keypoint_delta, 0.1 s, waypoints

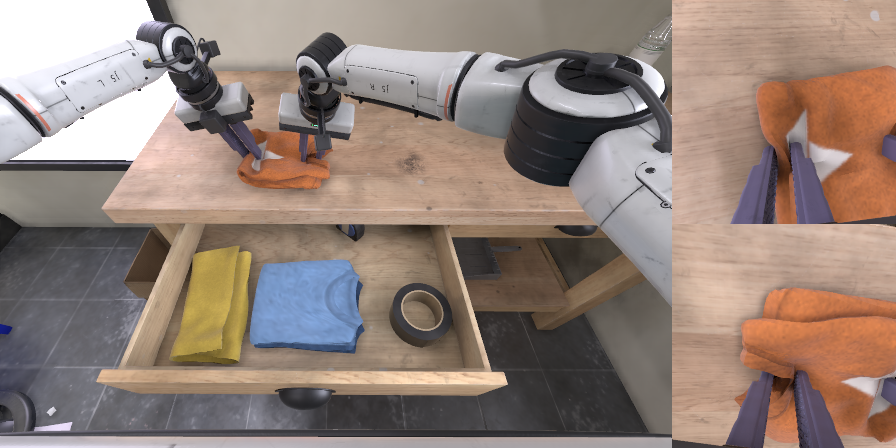R -56 410 518, -15 91 38, -99 -17 1, 22. L -193 410 527, 20 94 26, 98 -21 -1, 15. Base. Head 0 52. Camera 590, 0 79 62, 100 0 0

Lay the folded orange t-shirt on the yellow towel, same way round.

R500502500482498501500498501 L499502500503498500515498500 B500500500 E504500
